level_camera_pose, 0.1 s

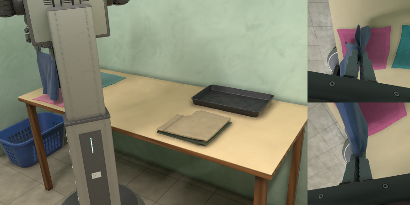R -623 502 1919, 0 100 0, 77 0 63, 5. L -773 503 2103, 0 100 0, 77 0 64, 7. Base. Camera 797, -2 39 92, 100 6 0
R344626730500600500577500563005 L307626776500600500577500564007 B500500500

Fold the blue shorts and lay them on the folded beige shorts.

R345625730500600500577500563000 L307626776500600500577500564000 B499500512
